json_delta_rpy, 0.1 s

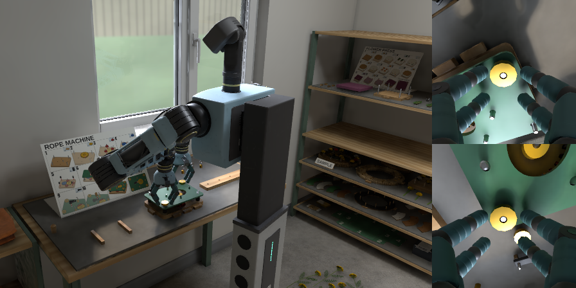R 364 -93 76, 0 0 -100, 53 85 0, 35, tips 19 -25 131, 19 26 131, -19 25 131, -19 -25 131. L 285 94 76, 3 -1 -100, 62 79 1, 35, tips 18 26 131, 19 -25 131, -19 -25 131, -19 25 131. Base. Camera -686 1075 820, 56 -76 -34, -79 -61 4

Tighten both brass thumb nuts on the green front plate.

{"right": {"position": {"x": 0.8, "y": 0.7, "z": 0.1}, "grip": 0.31}}
